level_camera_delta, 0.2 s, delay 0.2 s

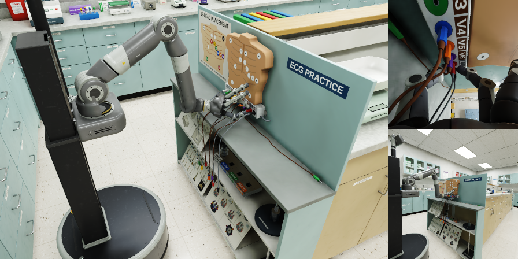R 236 718 1224, 99 6 -13, 4 -98 -18, 17, tips 0 -22 175, 30 125 156, 0 19 177, -30 125 156. Base. Camera 1580, -1 56 83, 100 2 0

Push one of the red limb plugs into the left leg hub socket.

R472489494504502499524t500484501i500499501m500508501r500499500 B500500500
